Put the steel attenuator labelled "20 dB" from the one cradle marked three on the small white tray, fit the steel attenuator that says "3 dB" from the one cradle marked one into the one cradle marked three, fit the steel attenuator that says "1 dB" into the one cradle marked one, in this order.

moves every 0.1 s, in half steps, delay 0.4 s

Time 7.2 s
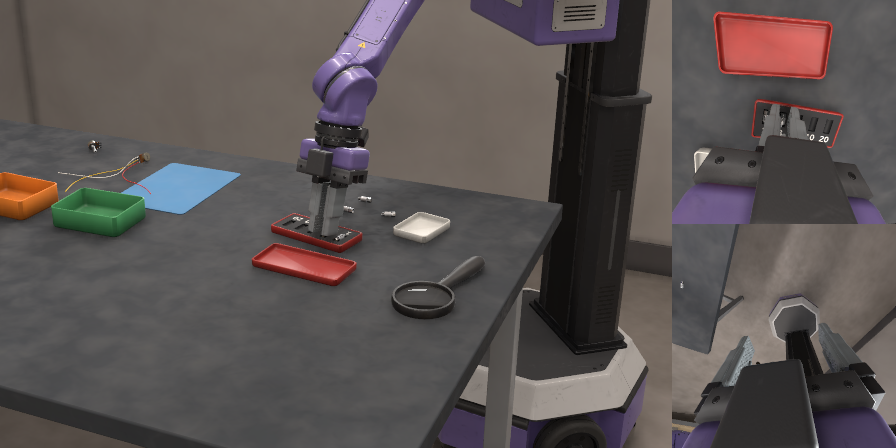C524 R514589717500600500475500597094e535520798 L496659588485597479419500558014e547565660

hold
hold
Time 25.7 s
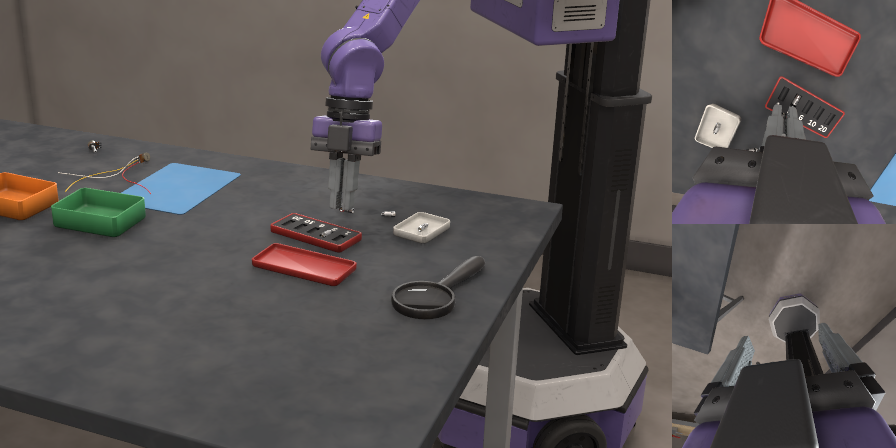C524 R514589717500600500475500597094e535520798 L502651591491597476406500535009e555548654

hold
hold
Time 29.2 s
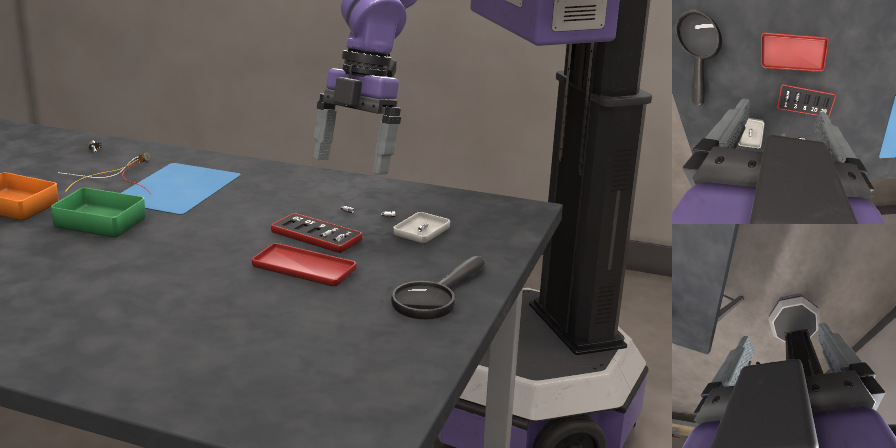C524 R514589717500600500475500597094e535520798 L506632587485597479419500558094e567536649

hold
hold
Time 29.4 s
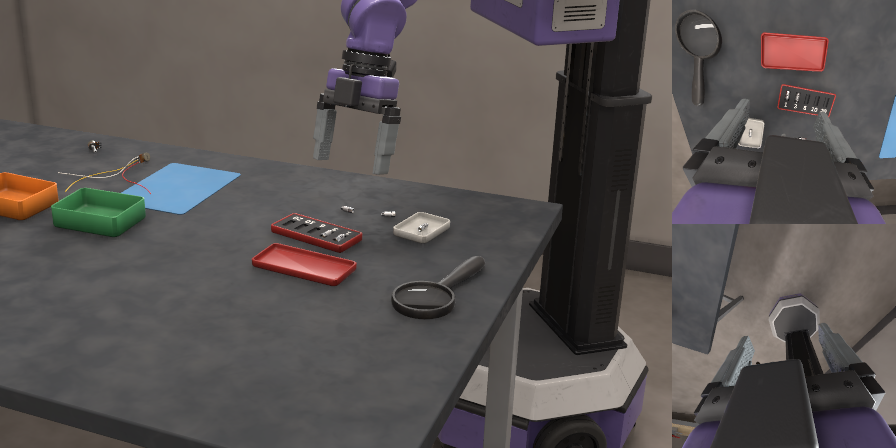C524 R514589717500600500475500597094e535520798 L506632587485597479419500558094e567536649

hold
hold
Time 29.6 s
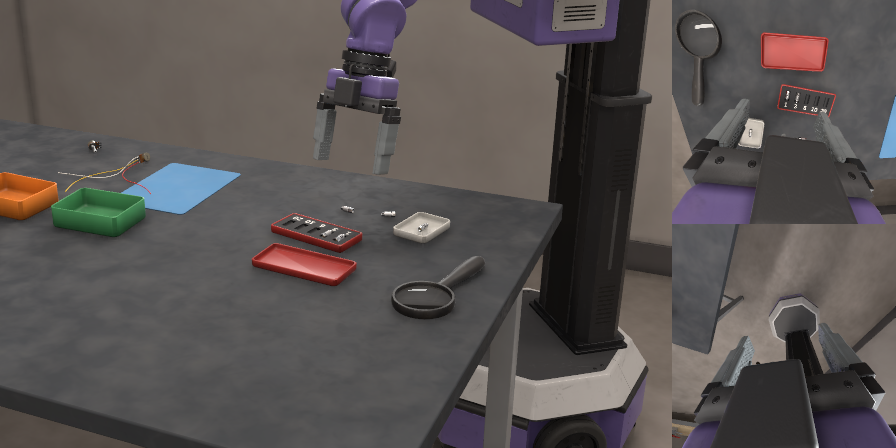C524 R514589717500600500475500597094e535520798 L506632587485597479419500558094e567536649

done
